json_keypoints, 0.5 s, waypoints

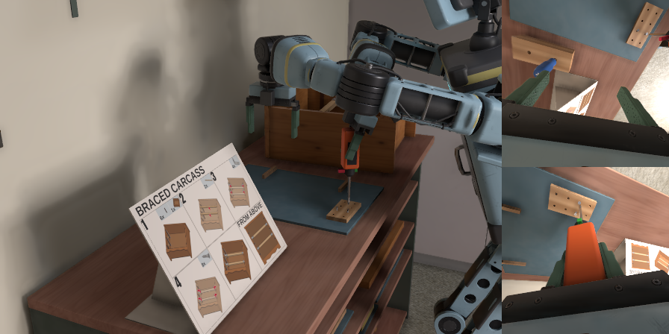R 397 48 198, 32 12 -94, -29 96 2, 42. L 589 116 273, 1 1 -100, -98 20 -1, 110. Base. Camera 327 1579 750, 20 -91 -36, -98 -21 -2
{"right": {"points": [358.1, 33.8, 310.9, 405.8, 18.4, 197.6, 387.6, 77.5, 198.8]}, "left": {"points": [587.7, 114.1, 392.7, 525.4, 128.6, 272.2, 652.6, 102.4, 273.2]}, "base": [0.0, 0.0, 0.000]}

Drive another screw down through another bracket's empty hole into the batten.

{"right": {"points": [320.0, 39.0, 296.9, 380.7, 25.4, 191.1, 365.5, 75.0, 188.7]}, "left": {"points": [587.4, 114.1, 392.8, 525.1, 128.7, 272.3, 652.2, 102.4, 273.3]}}
